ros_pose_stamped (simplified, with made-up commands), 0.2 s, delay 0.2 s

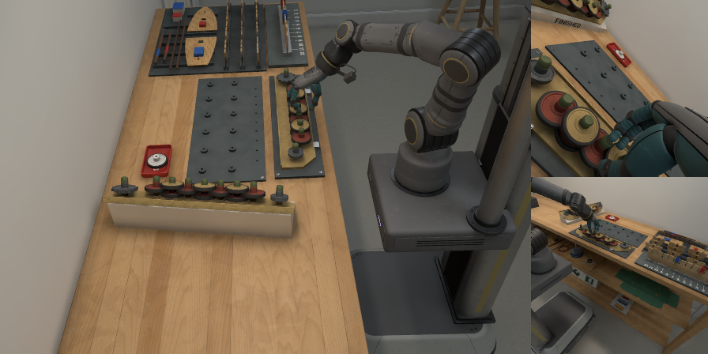R 350 -122 889, 2 0 -100, 100 2 2, 21, tips 13 22 104, 20 55 104, 5 57 105. Base. Camera 427 983 1673, 2 -73 -68, -100 0 -4
pose: {position: {x: 0.3503, y: -0.1225, z: 0.8892}, orientation: {x: 0.701, y: 0.713, z: 0.009, w: 0.007}}
gripper: {position: 0.0213}
thumb: {thumb_x: 0.0128, thumb_y: 0.0223, thumb_z: 0.1043}
index: {index_x: 0.0200, index_y: 0.0554, index_z: 0.1037}
middle: {middle_x: 0.0052, middle_y: 0.0570, middle_z: 0.1049}
base: {forward: 0.0000, left: 0.0000, turn_left: 0.000}

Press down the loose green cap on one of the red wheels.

pose: {position: {x: 0.3483, y: -0.1462, z: 0.8993}, orientation: {x: 0.700, y: 0.714, z: 0.000, w: -0.001}}
gripper: {position: 0.0224}
thumb: {thumb_x: 0.0127, thumb_y: 0.0224, thumb_z: 0.1042}
index: {index_x: 0.0204, index_y: 0.0571, index_z: 0.1052}
middle: {middle_x: 0.0052, middle_y: 0.0571, middle_z: 0.1048}
base: {forward: 0.0000, left: 0.0001, turn_left: 0.000}
